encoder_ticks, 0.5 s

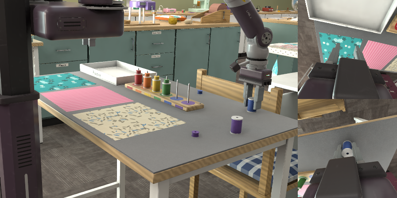R joints 16 74 22 44 0 40 -15, 550 -328 26, 0 0 -100, -1 -100 0, 31. L joints 35 22 37 109 0 12 -36, 312 362 160, 0 0 -100, -1 -100 0, 46. Torso joints 819. Base. Camera -456 -1074 378, 58 76 -28, 80 -60 3
2228,2886,2303,2548,2044,2502,1880,31,2444,2301,2464,3291,2051,2182,1644,46,819,0,0,2048

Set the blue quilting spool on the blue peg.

2224,2730,2337,2652,2045,2520,1883,28,2444,2301,2464,3292,2051,2182,1644,46,819,0,0,2048
